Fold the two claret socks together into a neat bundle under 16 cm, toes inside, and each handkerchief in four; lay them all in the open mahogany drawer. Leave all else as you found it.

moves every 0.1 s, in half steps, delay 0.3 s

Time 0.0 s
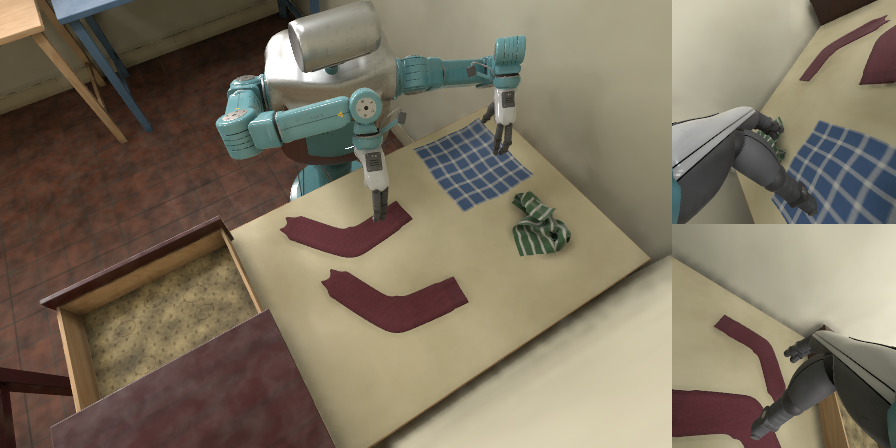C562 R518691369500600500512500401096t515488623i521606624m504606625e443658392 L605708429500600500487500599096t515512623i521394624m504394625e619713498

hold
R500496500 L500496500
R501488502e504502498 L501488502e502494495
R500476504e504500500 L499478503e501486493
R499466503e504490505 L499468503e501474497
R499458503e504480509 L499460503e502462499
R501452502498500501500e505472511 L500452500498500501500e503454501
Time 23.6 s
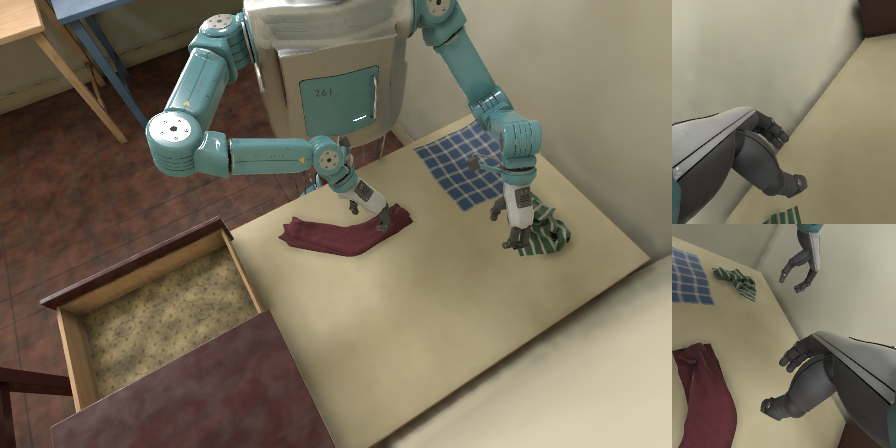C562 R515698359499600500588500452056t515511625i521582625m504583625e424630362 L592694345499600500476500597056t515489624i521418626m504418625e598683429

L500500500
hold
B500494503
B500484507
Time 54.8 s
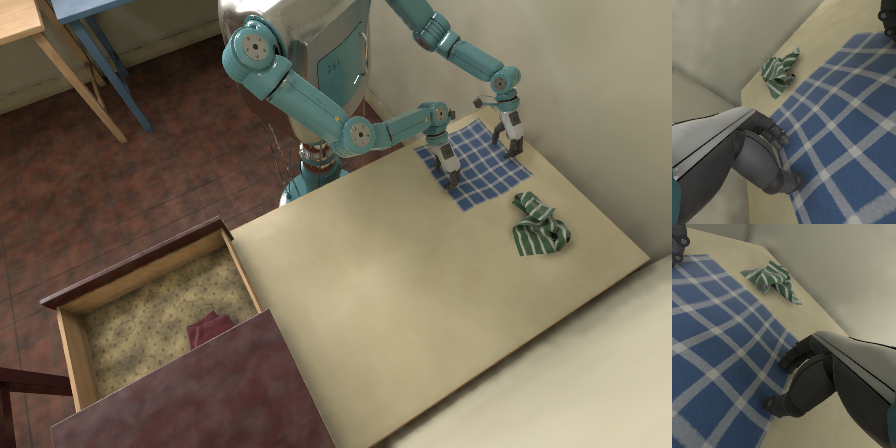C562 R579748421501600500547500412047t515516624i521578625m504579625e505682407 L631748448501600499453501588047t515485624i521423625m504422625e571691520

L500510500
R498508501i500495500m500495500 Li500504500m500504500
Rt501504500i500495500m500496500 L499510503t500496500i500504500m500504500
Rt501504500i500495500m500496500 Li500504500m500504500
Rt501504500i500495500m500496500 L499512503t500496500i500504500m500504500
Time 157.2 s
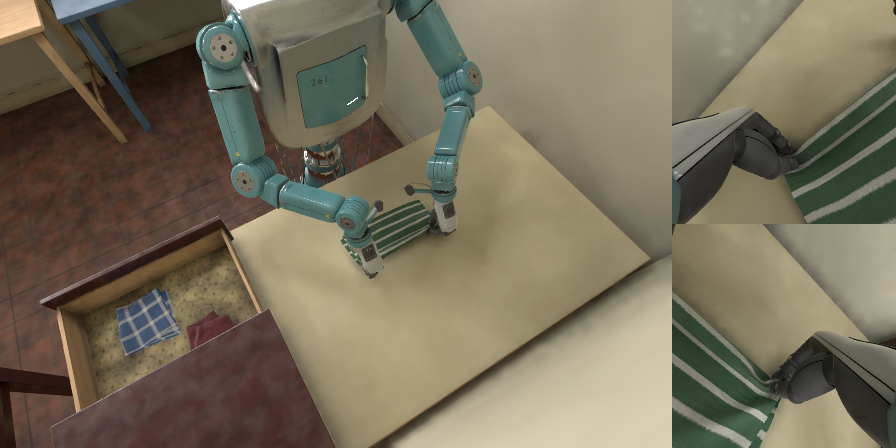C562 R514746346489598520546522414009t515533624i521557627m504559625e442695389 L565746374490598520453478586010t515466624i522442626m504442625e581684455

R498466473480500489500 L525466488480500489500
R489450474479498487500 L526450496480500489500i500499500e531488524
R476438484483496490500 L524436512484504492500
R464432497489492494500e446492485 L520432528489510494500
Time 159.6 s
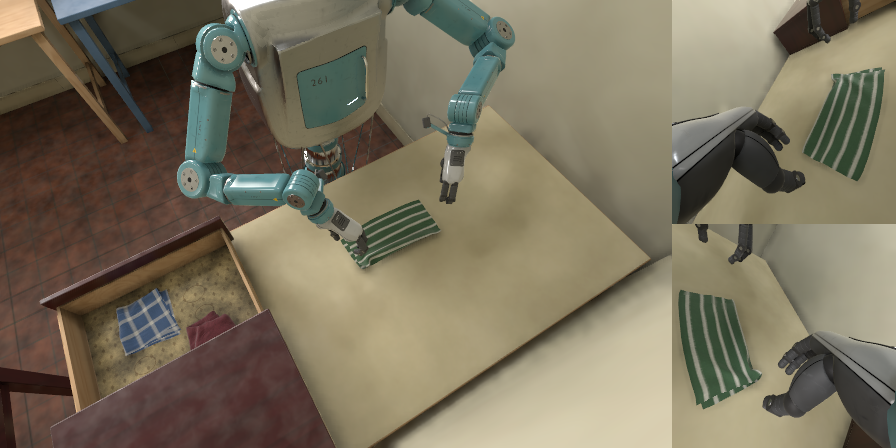C562 R503718352500600500591500458047t515516624i521578626m504578625e414687382 L566718390500600500514500599048t515484624i521422626m504422626e603671478

R550512516500464500500 L452512489500536500500
R550512516500464500500 L452512489501536502500
R547512515502464499500 L450512488501536502500
R547512515502464499500 L452512487500536500500
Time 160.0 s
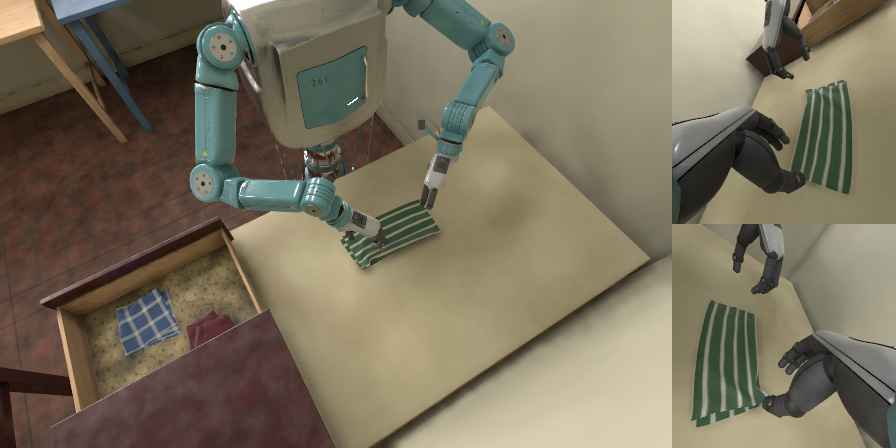C562 R514721355500600500599500483047t515515624i521578626m504578625e423686378 L555721387501600500540500592048t515485624i521422626m504422626e601671472

R549512515499464498500 L452512489500538500500
R550514516499464498500 L452514489500538500500
R548518517500466500500 L452520489500536500500
R547524515500466500500 L452524489500536500500
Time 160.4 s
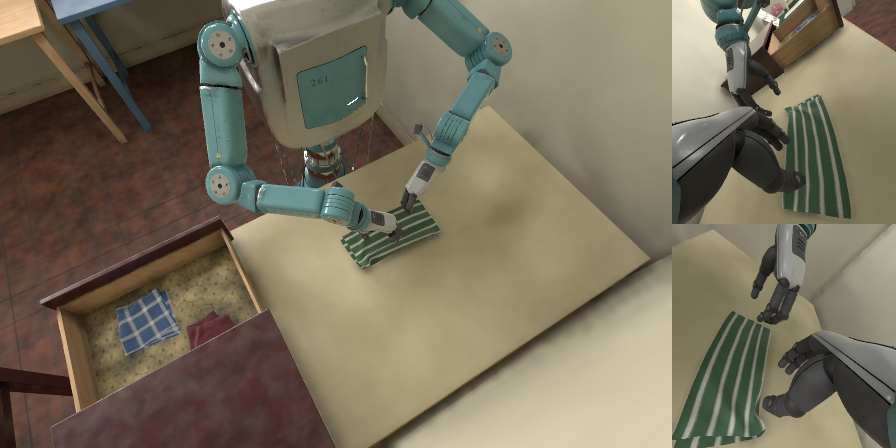C562 R524724358500600500600500510047t515515624i521578626m504578625e434684376 L545723385500600500564499577048t515485624i521422626m504422626e597672464

R547528513500466500500 L453530491500534500500
R542530513500468500500 L458530491498532501500
R532526511500476500500 L469526493500524500500
R520516507498486501500 L481518497500514500500
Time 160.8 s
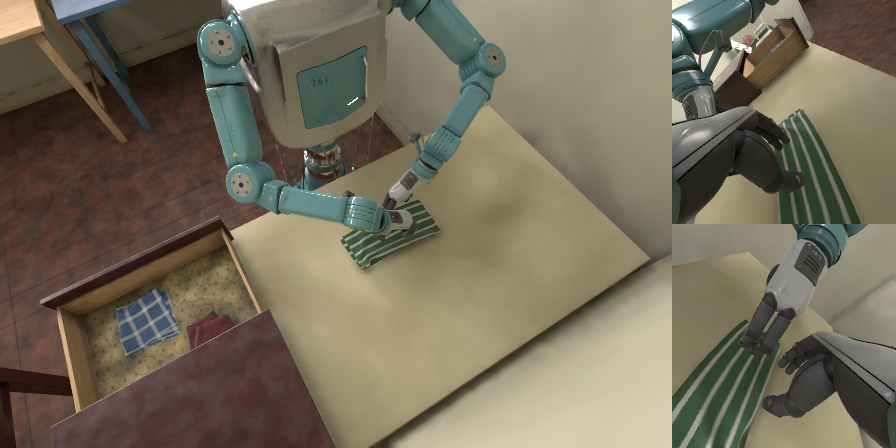C562 R534728361500600501594500535047t515515624i521578626m504578625e447682376 L534729383501600500582499558048t515485624i521422626m504422626e591674456

R508508503497494499500 L490508497500506500500
R502502499499498498500
hold
hold
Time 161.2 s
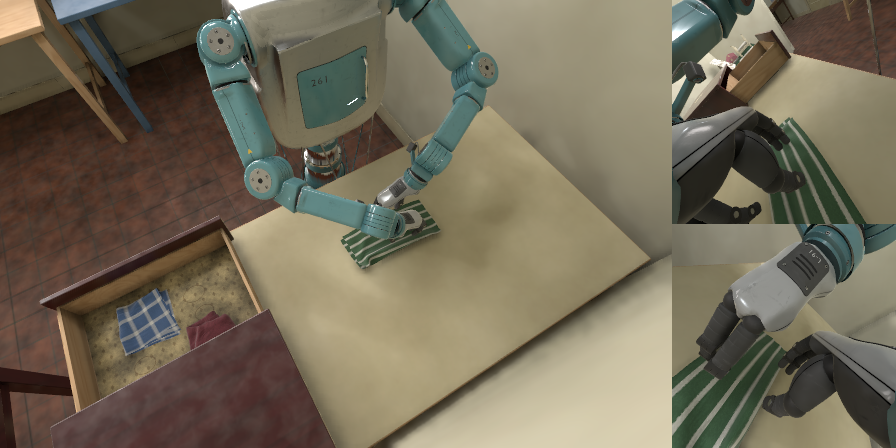C562 R539732363500600500589500547047t515515624i521578626m504578625e455681378 L529733382500600500588500547048t515485624i521422626m504422626e587676452

hold
hold
R500514500 L501514502
R500530500 L501530502
R501550502 L500550500501502502500
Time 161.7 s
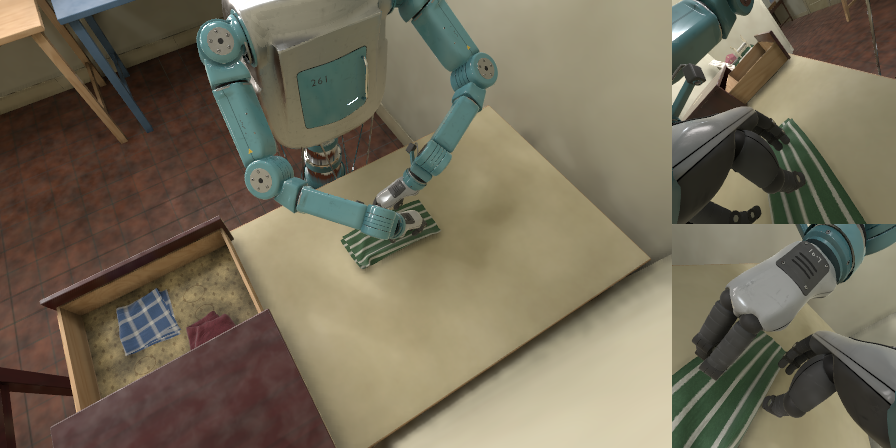C562 R539732363500600500589500546047t515515624i521578626m504578625e455681378 L530732382500600500588500547048t515485624i521422626m504422626e587676452

R501562502 L500560500
R498560501499500503500 L498556501
R500544500 L500542500
R500526500 L500528500
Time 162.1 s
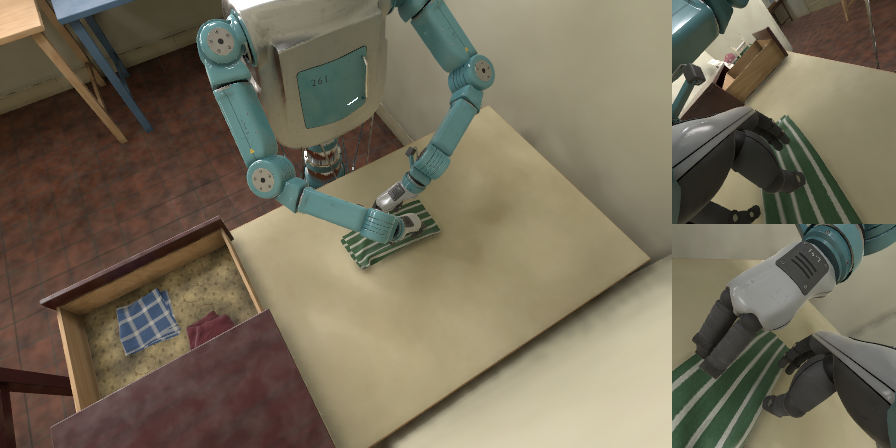C562 R540740363500600500589500546047t515515624i521578626m504578625e457683381 L530740382500600501589500546048t515485624i521422626m504422626e584680452

R500514500 L500516500
R498510501
Rm501501500
Lm500498500
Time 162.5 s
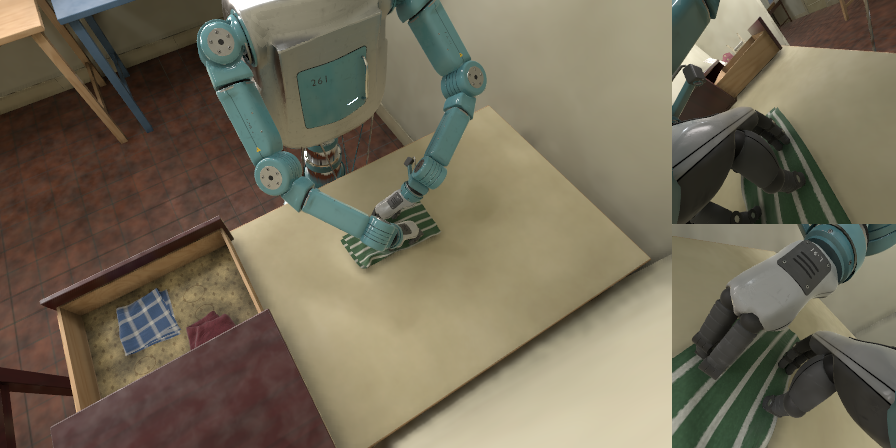C562 R540748363500600500588500547047t515515624i521578625m504577625e460683382 L529747382499600500589501546047t515485624i521423626m504423625e582682452

Rm501502500 Lt500499500i500498500
R497510499t500504500i500498500m500498500 Lt500495500i500503500m500502500
Rt500506500i500495500m500496500 Lt500494500i500505500m500505500
hold
Ri500495500m500496500 Lt500495500i500505500m500505500
Rt500505500i500495500m500496500 Lt500495500i500505500m500505500
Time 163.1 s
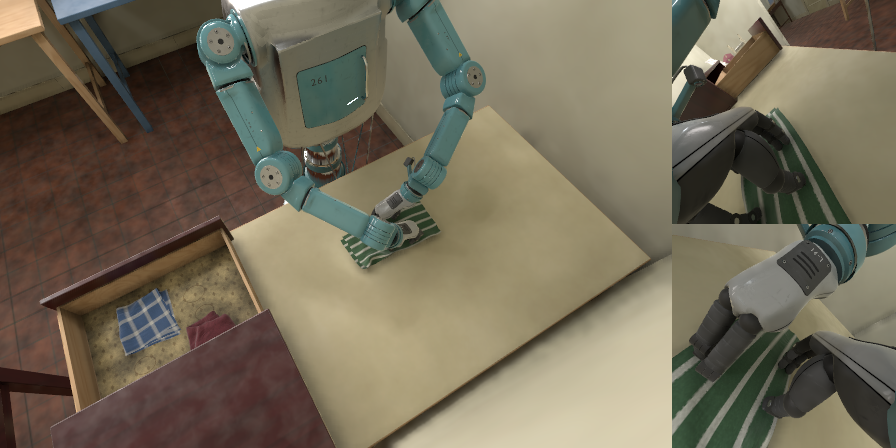C562 R540748363500600500588500547046t515515624i521577625m505577625e460683382 L529747382499600500589501546046t515484624i521423625m504423625e582682452

Rm500496500 Li500505500m500505500
Rt500505500i500496500m500496500 L503508503t501495500i500505500m500505500
Rt500505500i500496500m500496500 Lt501495500i500505500m500505500
Rt500505500i500496500m500496500 Lt501495500i500505500m500505500
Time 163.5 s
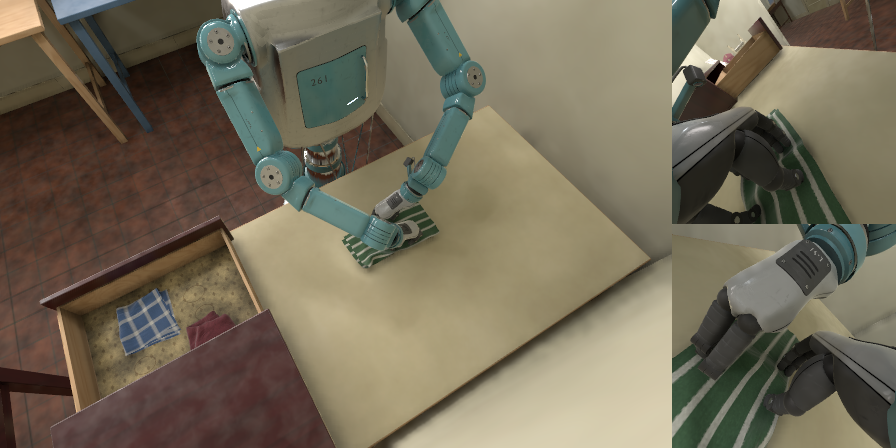C562 R540748363500600500589500547037t515519624i521571625m505571625e460683382 L529747382499600500589501546035t514479624i521429625m504430625e582682452

Rt500505500i500496500m500496500 L503510501t500495500i500506500m500505500
Rt500506500i500495500m500496500 Lt500495500i500506500m500505500
Rm500496500 L503510503t500495500i500506500m500505500
Rt500507499i500495500m500496500 Lt500495500i500506500m500505500
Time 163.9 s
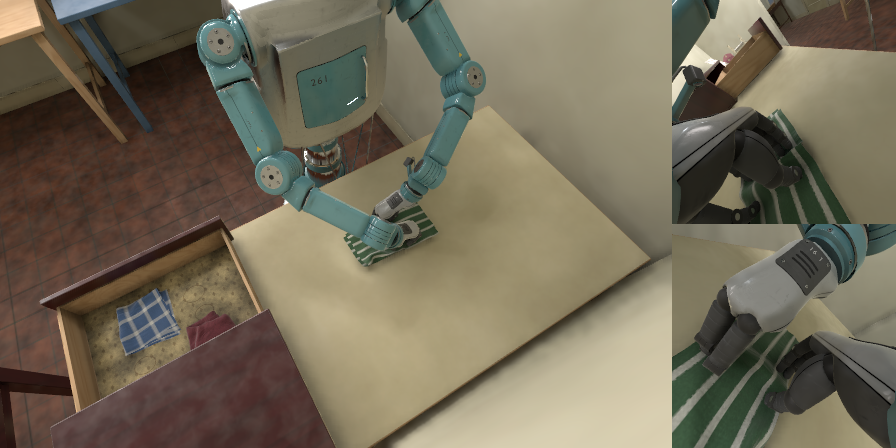C562 R540748363500600499589501547031t515521625i521567625m505567625e460683382 L529747382499600500589501546026t515475625i521433626m504436625e582682452

Rt500507499i500495500m500496500 Lt500495500i500506500m500505500
Ri500495500m499496500 Lt500495500i500506500m500505500
R496508500501500502500t500505500i500496500m499496500 Lt500494500i500506500m500505500
R496510500t500504500i500496500m500496500 Lt500494500i500507500m500506500
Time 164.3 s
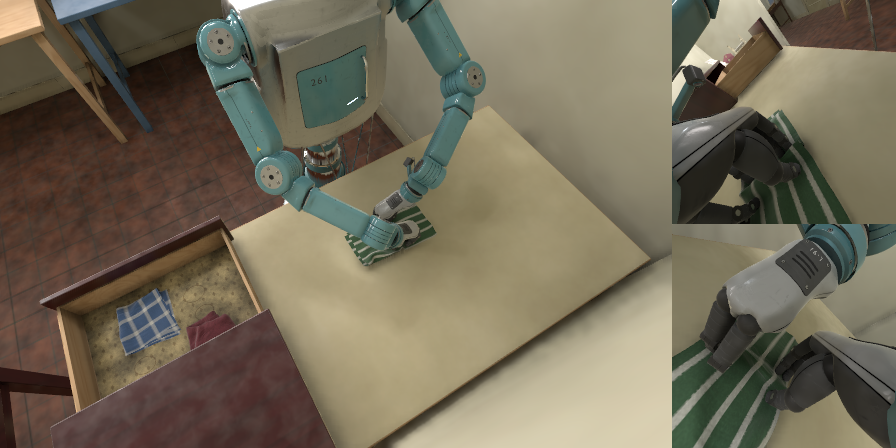C562 R540748363499600499589501547021t515525625i521562625m505562625e460683382 L529747382499600500589501546014t515470625i521440626m504442625e582682452

Rt500504500i500496500m500496500 Lt501492499i500502499m500506499
Rt500505500i500495500m500496500 Lt501497499m500507499
Rt500505500i500495500m500496500 Lt501492498i500506498m500503499
Rt500506500i500495500m500496501 Lt501486496i500511497m501504498
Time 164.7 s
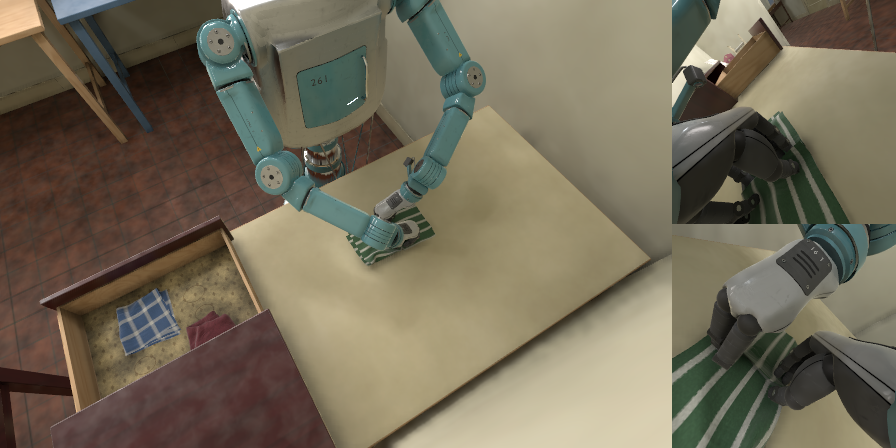C562 R540748363499600500588501547012t515530624i521557625m504557625e460683382 L529747382499600500589501546008t515468626i521445627m504446626e582682452

Rt501502499i500495499m500496500 Lt502479494i499515496m501505497
Ri500499499m500495500 Lt502477492i499515494m501506496
Rm500494500
Rt500507499i500496499m500500499 L502510504m500506497
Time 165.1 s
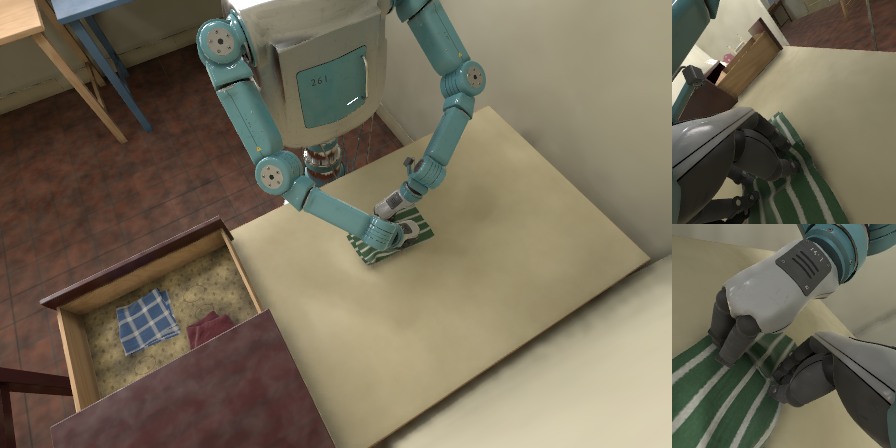C562 R540747363499600500589501547007t515531625i521554626m504553626e460683382 L529747382499600500589501546004t515467625i521448626m504449626e582682452

Rt501514497i499492498m500499499
R495512498t501520495i499488496m501498498 L502510504i497512495
Rt501521493i499487494m501495497
hold
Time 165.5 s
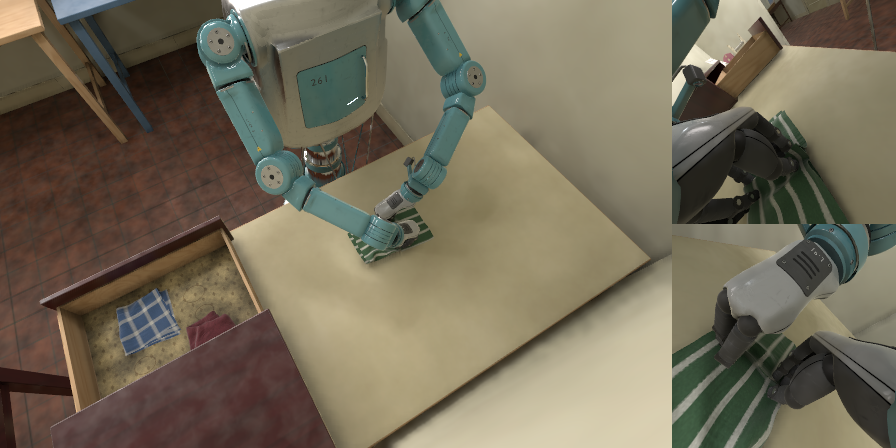C562 R540747363499600500588501547006t515530625i521553626m504550625e460683382 L529747382499600500589501546001t515465625i523450625m504448625e582682452

Rt502521493 L503510501500500500500
Ri498489496m500495498
hold
hold
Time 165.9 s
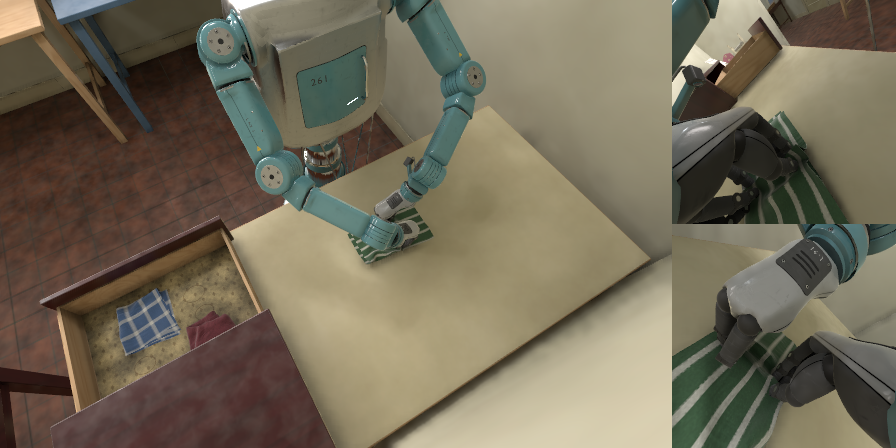C562 R540748363499600500589501547001t514533624i522550625m505549624e460683382 L529747382499600500589501546001t514465625i521450625m504448625e582682452

Ri499489495
R497508497 L502508504
R495498498 L502498504
R495480498 L502480504502500499500
R497448497 L501450502t503479493
